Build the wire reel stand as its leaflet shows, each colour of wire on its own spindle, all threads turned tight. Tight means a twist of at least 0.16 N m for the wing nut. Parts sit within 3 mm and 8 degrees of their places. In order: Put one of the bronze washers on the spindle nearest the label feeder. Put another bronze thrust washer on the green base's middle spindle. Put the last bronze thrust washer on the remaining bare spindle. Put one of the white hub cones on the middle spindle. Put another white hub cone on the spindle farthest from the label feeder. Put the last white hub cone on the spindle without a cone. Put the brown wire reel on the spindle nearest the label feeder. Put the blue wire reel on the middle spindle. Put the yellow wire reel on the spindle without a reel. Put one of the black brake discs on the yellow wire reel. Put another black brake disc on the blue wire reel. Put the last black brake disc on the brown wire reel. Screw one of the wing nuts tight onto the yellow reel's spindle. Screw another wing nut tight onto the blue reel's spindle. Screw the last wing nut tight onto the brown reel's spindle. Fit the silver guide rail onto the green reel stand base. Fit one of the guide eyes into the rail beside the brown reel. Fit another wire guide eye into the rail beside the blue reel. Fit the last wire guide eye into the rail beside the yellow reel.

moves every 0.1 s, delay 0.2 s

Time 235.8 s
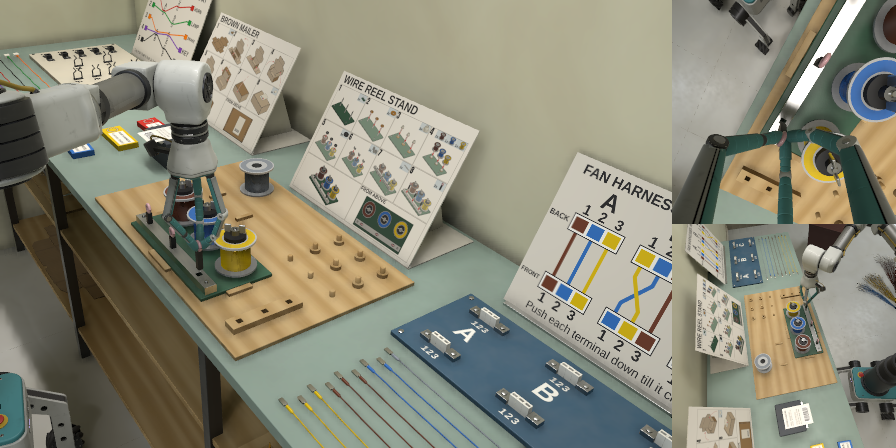C530 R445663501502600499580499560000t500494699i506505699m498504697e406578419

R499506501i485489493m512491494
R499507501
R499507500
R499507500
R499506500
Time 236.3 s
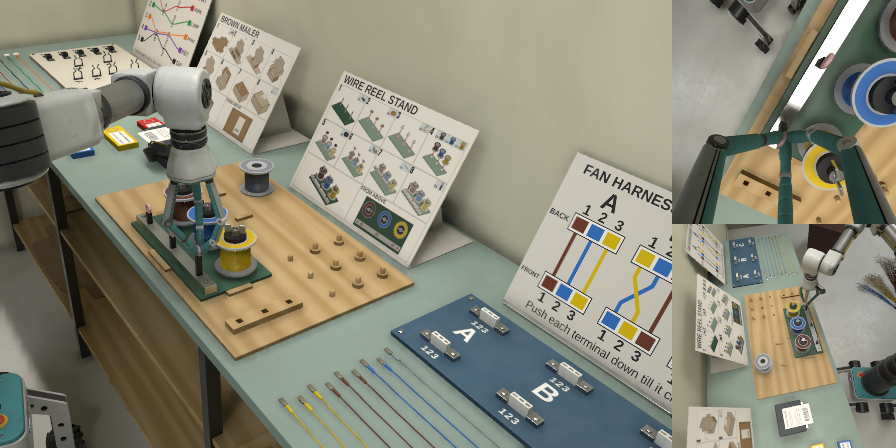C530 R445666501503600498580499560000t500494699i506505699m498504697e407578419

R499506501500500499500
R499506501t500507498i492494497m506495498
Rt500499500i500500501m500500501
R498502501i501500500m499501500
Rt500499499i501500499m499501499
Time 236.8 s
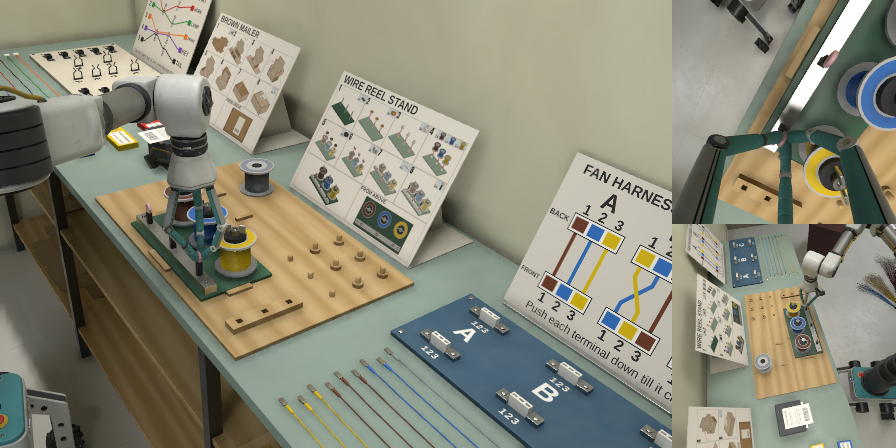C530 R445669501503600498580499560000t500494699i506506699m498504698e407580420

Rt500499500i501501499m498501499
Rt500498500i502501500m497501500
R499499500t500490500i507503500m490504501
Rt500488500m490504501
Rt500493500m493502501
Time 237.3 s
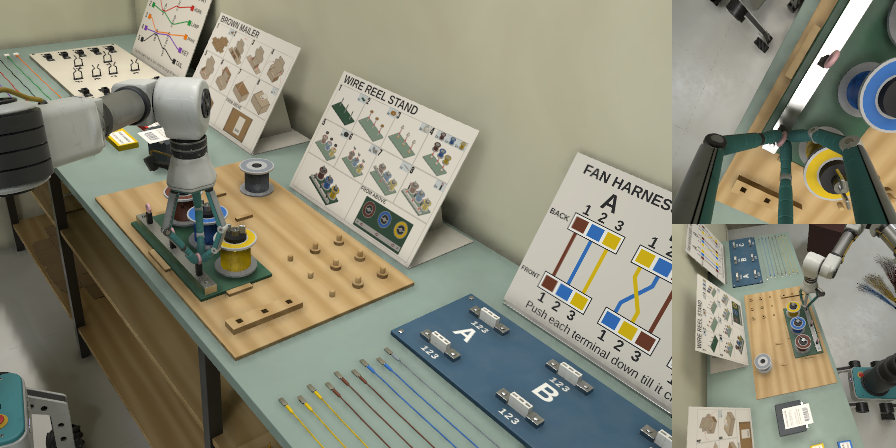C530 R445669501503600498580498560006t500491699i508507699m495506698e407580420

Ri502500501m497501501
R499493501t500501501
R499483501
R497467504t500494500i506503500m493503500e496488500
R493451508500500501500t500493499i507504499m492504500e495481502
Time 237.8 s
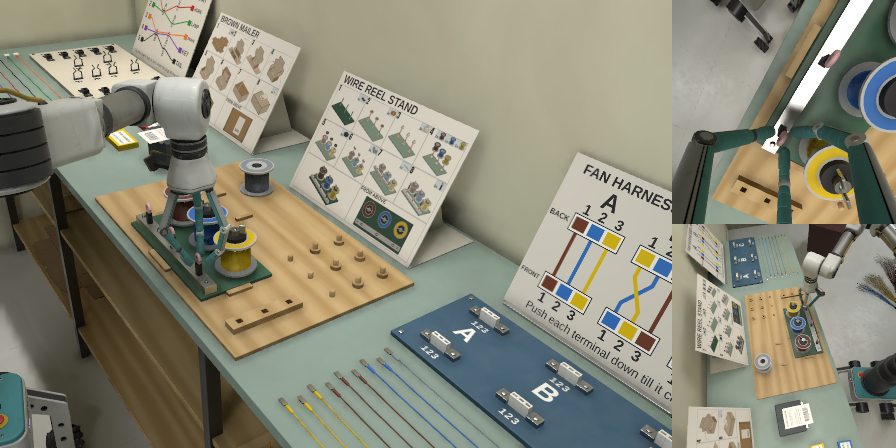C530 R445669501503600498580498560024t500481699i515509700m485509699e407580419

R488439514501500502500t500494500i506503500m494503500e495476505
R484434519e496473509
R483439519501500502500e497475510
R485450517501500502500e498479510
R489466512
